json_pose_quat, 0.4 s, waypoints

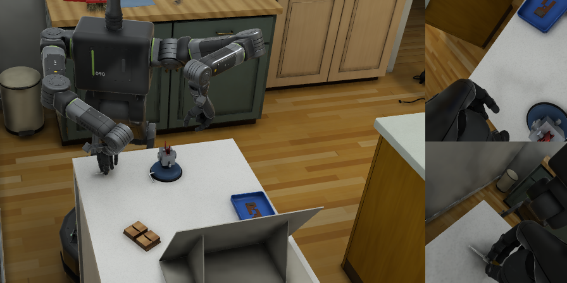R 437 38 26, 2 1 -100, -87 -50 -3, 6, tips 16 36 125, 21 57 126, 4 58 125, -13 51 122, -28 53 109. L 358 329 185, -6 -49 -87, 21 -86 47, 18, tips 15 -24 124, 15 -70 126, 7 -44 74, -10 -40 66, -21 -39 59. Base. Camera 2086 356 1339, -82 2 -57, -3 100 8
{"right": {"position": [0.437, 0.038, 0.026], "rotation": [0.010, -0.866, 0.500, -0.008], "gripper": 0.006, "thumb": [0.016, 0.036, 0.125], "index": [0.021, 0.057, 0.126], "middle": [0.004, 0.058, 0.125], "ring": [-0.013, 0.051, 0.122], "little": [-0.028, 0.053, 0.109]}, "left": {"position": [0.358, 0.329, 0.185], "rotation": [0.250, 0.962, 0.095, -0.056], "gripper": 0.018, "thumb": [0.015, -0.024, 0.124], "index": [0.015, -0.070, 0.126], "middle": [0.007, -0.044, 0.074], "ring": [-0.010, -0.040, 0.066], "little": [-0.021, -0.039, 0.059]}, "base": [0.000, 0.000, 0.000]}

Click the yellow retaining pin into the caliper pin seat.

{"right": {"position": [0.437, 0.043, 0.043], "rotation": [0.023, -0.954, 0.297, -0.022], "gripper": 0.000, "thumb": [0.016, 0.045, 0.122], "index": [0.021, 0.052, 0.124], "middle": [0.004, 0.054, 0.124], "ring": [-0.013, 0.052, 0.122], "little": [-0.027, 0.053, 0.109]}, "left": {"thumb": [0.015, -0.023, 0.124], "middle": [0.006, -0.044, 0.074], "little": [-0.021, -0.040, 0.059]}}
